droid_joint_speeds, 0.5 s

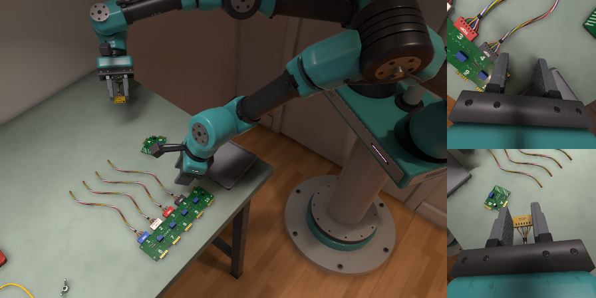R joints 5 67 29 38 80 79, 853 -213 132, 14 83 -54, 99 -9 12, 29. L joints -15 52 99 -61 18 -128, 747 54 53, 40 -14 -91, -27 -96 3, 38. Camera 826 584 799, -21 -59 -78, -94 34 0

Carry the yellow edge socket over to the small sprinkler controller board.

[0.00, 0.00, 0.00, 0.00, -0.01, 0.01, 1.00, -0.17, 0.21, -0.42, 0.40, 0.56, 0.31, 0.60]
